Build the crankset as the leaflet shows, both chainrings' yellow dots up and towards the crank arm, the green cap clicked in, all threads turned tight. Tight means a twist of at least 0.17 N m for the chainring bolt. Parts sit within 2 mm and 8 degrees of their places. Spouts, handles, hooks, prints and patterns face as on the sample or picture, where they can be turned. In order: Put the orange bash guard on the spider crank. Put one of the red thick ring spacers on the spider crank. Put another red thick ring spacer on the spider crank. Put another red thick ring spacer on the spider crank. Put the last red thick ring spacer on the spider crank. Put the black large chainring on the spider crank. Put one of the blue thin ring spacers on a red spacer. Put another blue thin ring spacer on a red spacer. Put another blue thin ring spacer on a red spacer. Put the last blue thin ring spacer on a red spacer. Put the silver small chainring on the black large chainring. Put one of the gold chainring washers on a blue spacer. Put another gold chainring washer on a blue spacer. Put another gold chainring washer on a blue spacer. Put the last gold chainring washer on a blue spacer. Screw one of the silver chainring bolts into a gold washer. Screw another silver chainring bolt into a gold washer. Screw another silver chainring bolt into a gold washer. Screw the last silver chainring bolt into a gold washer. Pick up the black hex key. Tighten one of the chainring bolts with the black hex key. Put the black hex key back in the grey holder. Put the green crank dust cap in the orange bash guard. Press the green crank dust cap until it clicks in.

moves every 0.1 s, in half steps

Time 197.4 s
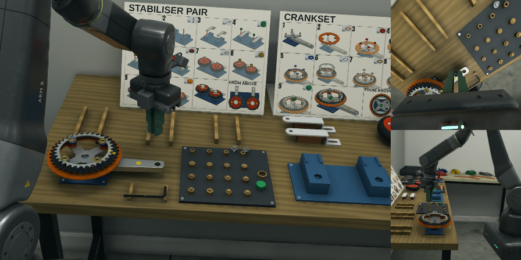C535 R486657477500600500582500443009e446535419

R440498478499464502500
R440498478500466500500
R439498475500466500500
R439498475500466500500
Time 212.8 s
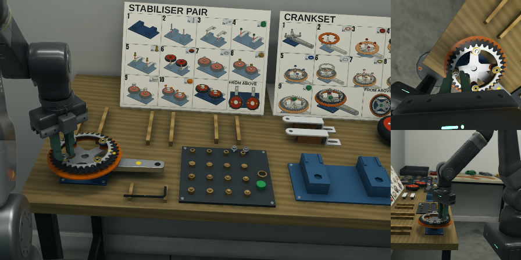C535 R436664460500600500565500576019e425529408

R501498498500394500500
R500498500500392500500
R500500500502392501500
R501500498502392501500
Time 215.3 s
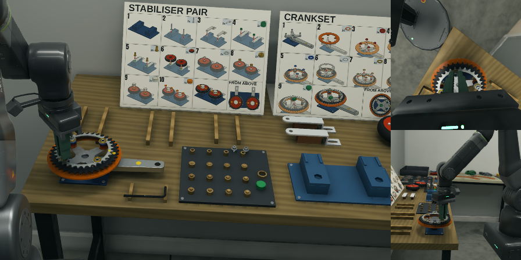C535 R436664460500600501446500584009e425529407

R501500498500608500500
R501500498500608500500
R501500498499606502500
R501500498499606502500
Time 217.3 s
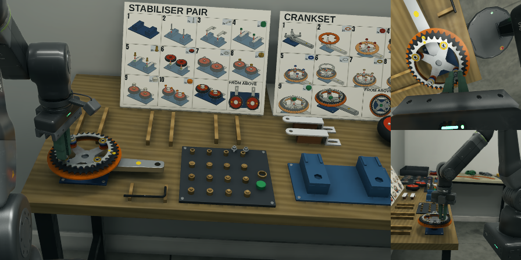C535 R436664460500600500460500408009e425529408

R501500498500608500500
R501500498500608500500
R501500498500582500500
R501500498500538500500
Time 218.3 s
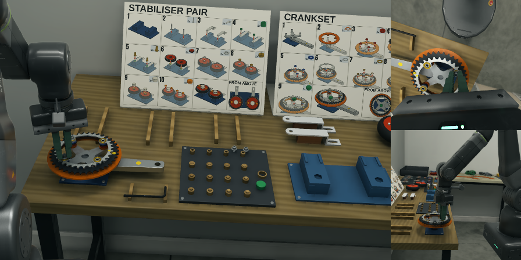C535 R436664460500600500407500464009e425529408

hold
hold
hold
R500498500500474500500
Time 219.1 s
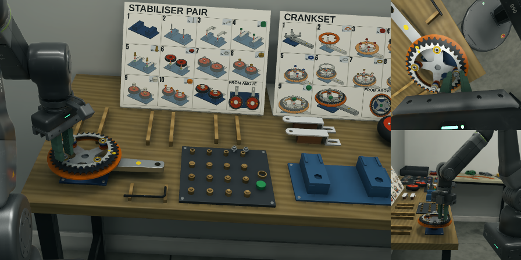C535 R436664460500600500457500410018e425529408

R498498499500392500500
R500500500500392500500
R501500498500392500500
R501500498500394500500
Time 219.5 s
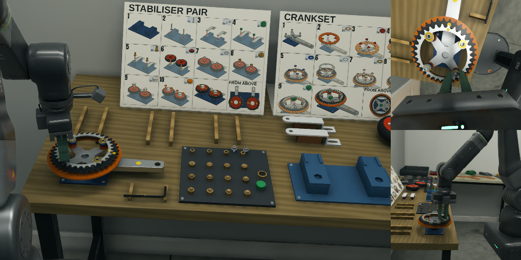C535 R436664460500600500528500404018e425529408

R501498498500394500500
R500498500500392500500
R500500500500392500500
R501500498500392500500
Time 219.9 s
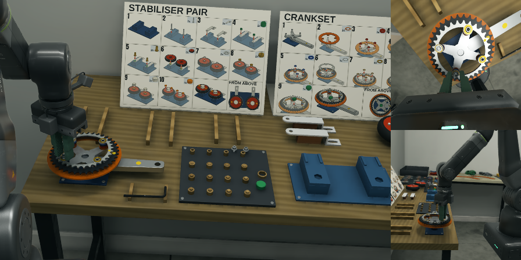C535 R436664460500600500593500464018e425529408

R501498498500392500500
R499498497500392500500
R498500499500394500500
R500500500500394500500
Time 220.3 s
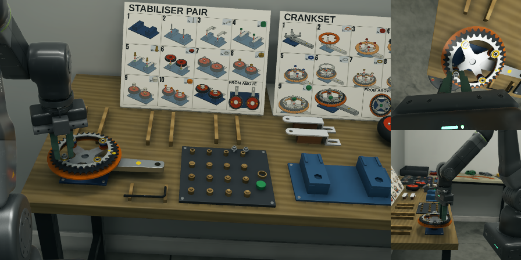C535 R436664460500600500590500544018e425529408

R501500498500392500500
R501498498500392500500
R501498498501392498500
R500500500501392498500
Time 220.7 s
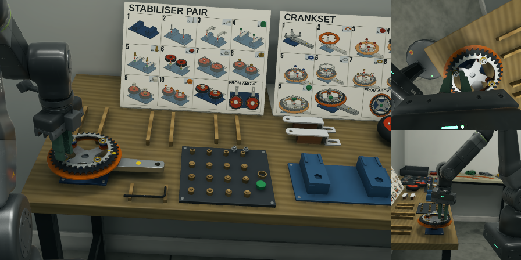C535 R436664460500600500529500596018e425529408

R500500500500392500500
R501500498500392500500
R501498498500394500500
R499498497500394500500
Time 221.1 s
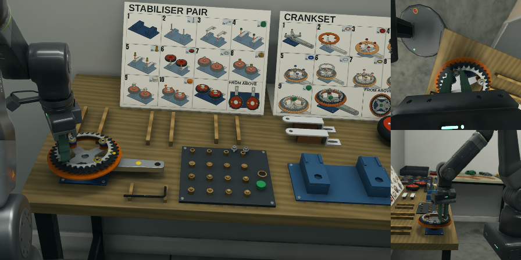C535 R436664460500600500449500586018e425529408

R501500498500392500500
R500500500500392500500
R500498500500392500500
R499498497500418500500
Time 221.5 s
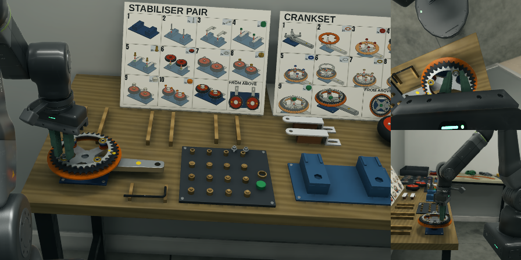C535 R436664460500600500405500531018e425529408

R501500498500462500500
hold
hold
R499498497500500500482
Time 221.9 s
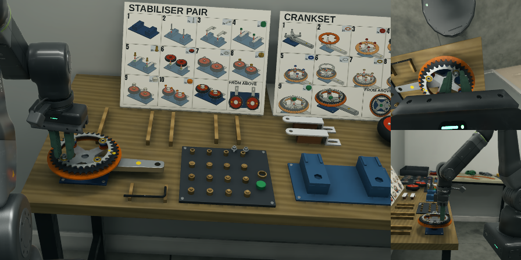C535 R436664460500600500401500515018e425529408

hold
hold
hold
hold
hold
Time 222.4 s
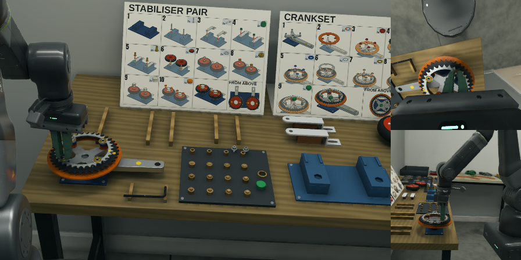C535 R436664460500600500401500514009e425529408

R500500500502524501500
R500500500502568501500
R500500500500598500500
R500500500499606502500
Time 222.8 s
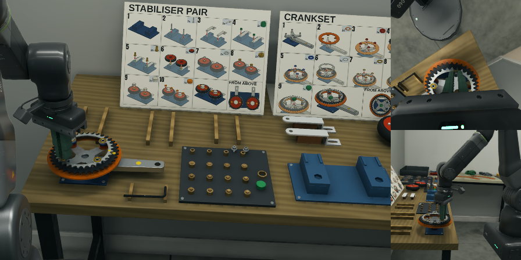C535 R436664460500600500417500556009e425529408

R500500500500606500500
R501500498500608500500
R501500498500608500500
R501500498500608500500
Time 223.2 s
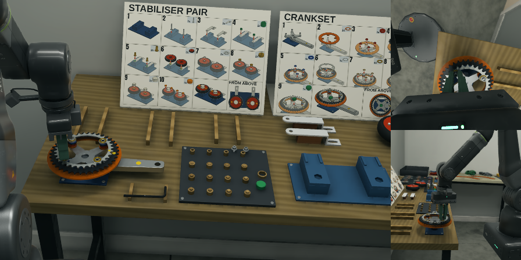C535 R436664460500600500484500599009e425529408

R501500498500608500500
R501500498500606500500
R501500498500606500500
R501500498500608500500
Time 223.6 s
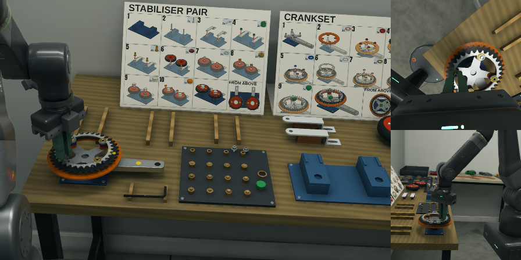C535 R436664460500600500553500585009e425529408

R501500498500608500500
R501500498500608500500
R501500498499608502500
R501500498499608502500
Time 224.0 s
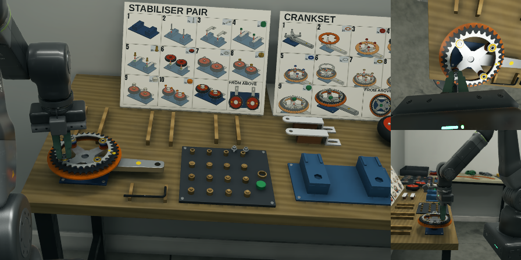C535 R436664460500600500600500508009e425529408

R501500498500606500500
R501500498500606500500
R501500498500608500500
R501500498500608500500
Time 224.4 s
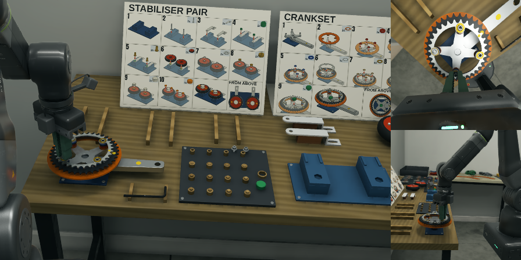C535 R436664460500600500574500433009e425529408

R501500498500608500500
R501500498500608500500
R501500498500608500500
R501500498500606500500
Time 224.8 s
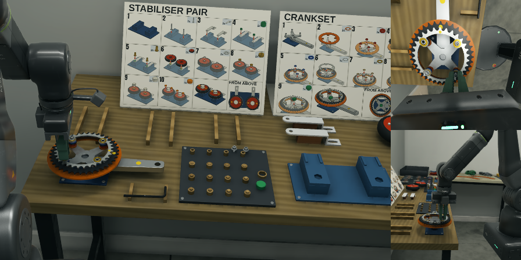C535 R436664460500600500501500400009e425529408

R501500498500606500500
R501500498500608500500
R500500500500608500500
R500500500500608500500
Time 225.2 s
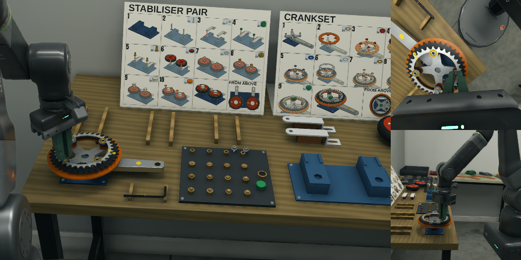C535 R436664460500600500435500424009e425529408

R500500500500582500500
R500500500500538500500
R500500500502510501500
hold
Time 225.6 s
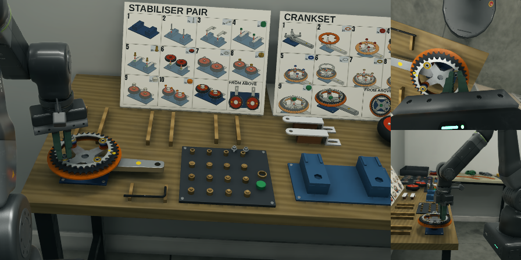C535 R436664460500600500407500463009e425529408

hold
R500500500500500500510
hold
hold
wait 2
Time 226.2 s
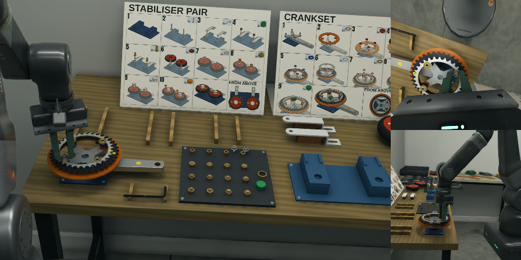C535 R436664460500600500407500463019e425529408

hold
R501500498500476500500
R501500498500432500500
R501498498500404500500
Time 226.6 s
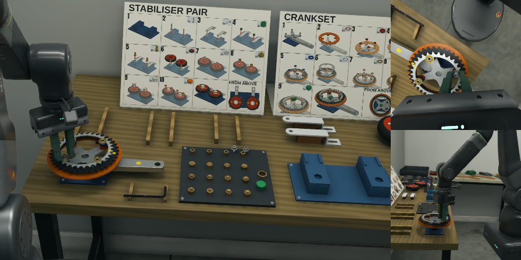C535 R436664460500600500425500434019e425529408

R499498497500396500500
R499500497500394500500
R501500498500394500500
R501500498500394500500
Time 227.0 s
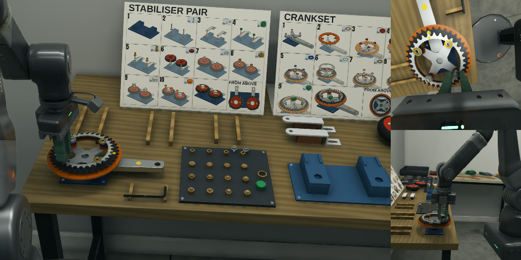C535 R436664460500600500495500400019e425529408

R500498500500394500500
R500498500500394500500
R501500498500394500500
R501500498500394500500
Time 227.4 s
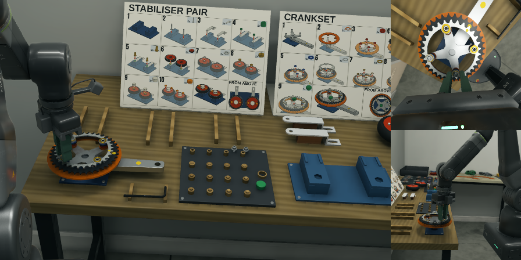C535 R436664460500600500562500421019e425529408

R501498498500394500500
R498498499500394500500
R498500499500394500500
R501500498500394500500
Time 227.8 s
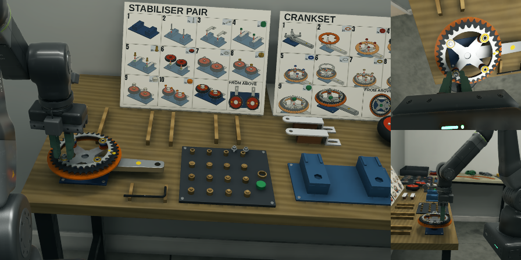C535 R436664460500600500600500501019e425529408

R501500498500396500500
R501498498500396500500
R500498500500394500500
R500500500500394500500
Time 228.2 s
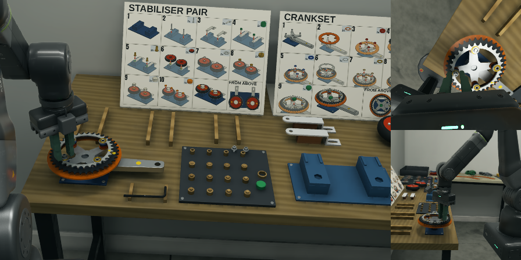C535 R436664460500600500569500573019e425529408

R501500498500394500500
R501498498500394500500
R501498498500394500500
R498500499502394501500
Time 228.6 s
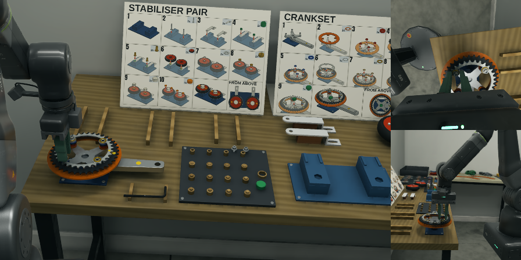C535 R436664460500600500504500600019e425529408

R498500499502394501500
R501498498500418500500
R501498498500462500500
R501500498
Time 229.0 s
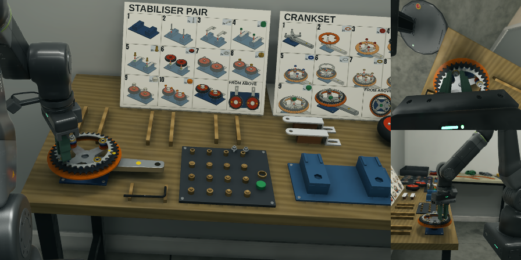C535 R436664460500600500449500586019e425529408

hold
R501500498500500500481
hold
hold
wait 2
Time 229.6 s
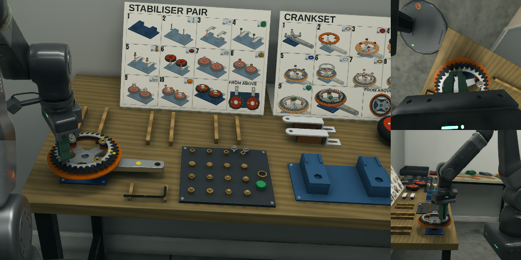C535 R436664460500600500449500586009e425529408

hold
R501498498500524500500
R501498498500568500500
R501498498500596500500
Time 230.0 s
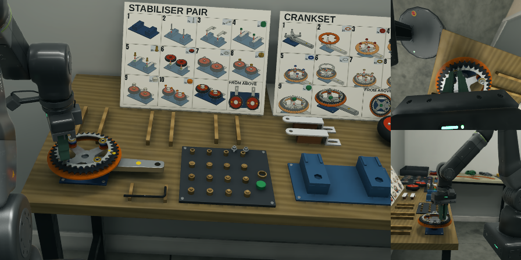C535 R436664460500600500471500596009e425529408

R501498498500604500500
R501498498500606500500
R501500498500606500500
R501500498500606500500
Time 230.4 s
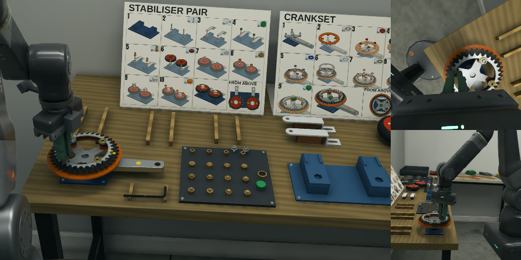C535 R436664460500600500549500587009e425529408

R501500498500606500500
R501500498500606500500
R501500498499606502500
R501500498499606502500
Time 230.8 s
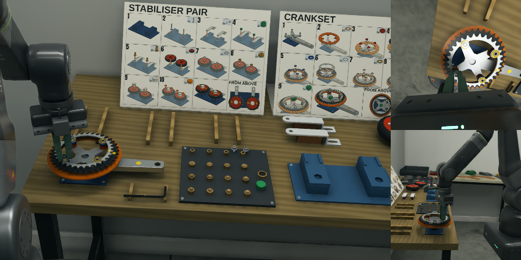C535 R436664460500600500597500524009e425529408

R501500498500606500500
R501500498500606500500
R501500498500606500500
R501500498500606500500
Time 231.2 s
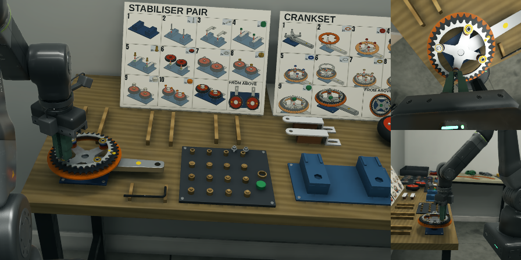C535 R436664460500600500589500455009e425529408

R501500498500606500500
R501500498500606500500
R501500498500606500500
R501500498499606502500
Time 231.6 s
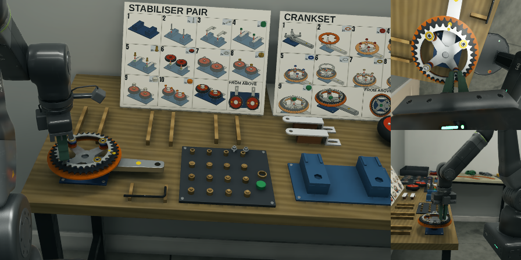C535 R436664460500600500519500402009e425529408

R501500498499606502500
R501500498500606500500
R501500498500606500500
R501500498500606500500
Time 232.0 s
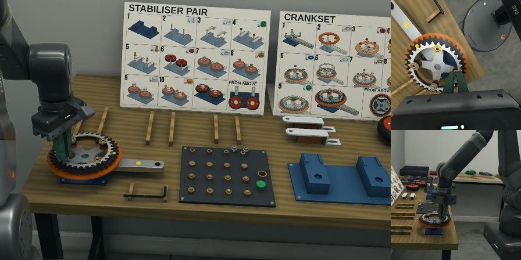C535 R436664460500600500442500419009e425529408

R501500498500606500500
R501500498500582500510
R500500500500540500500
hold
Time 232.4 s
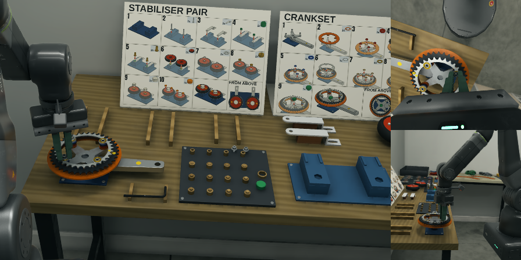C535 R436664460500600500407500462010e425529408

hold
hold
hold
R503488499
R508476501500496500500
